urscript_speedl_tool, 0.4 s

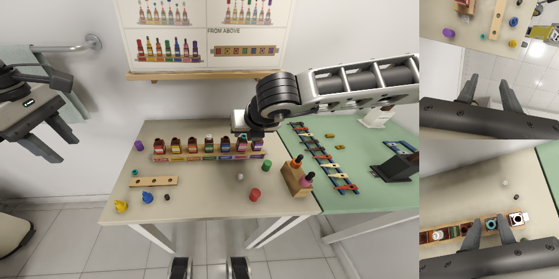R 106 295 324, -3 86 51, 100 1 4, 31. L -312 222 197, 0 100 0, 5 0 -100, 43. Base. Head 0 45. Camera 394, 0 71 71, 100 0 0

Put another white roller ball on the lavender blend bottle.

speedl(in_tool([0.009, 0.005, -0.023, 0.01, -0.01, -0.03]), a=5) # right
rq_move(186) # right
speedl(in_tool([0.000, 0.000, 0.000, 0.00, 0.00, 0.00]), a=5) # left
rq_move(156) # left
set_base([0.000, 0.000, 0.000])
set_head([0.00, 0.00])
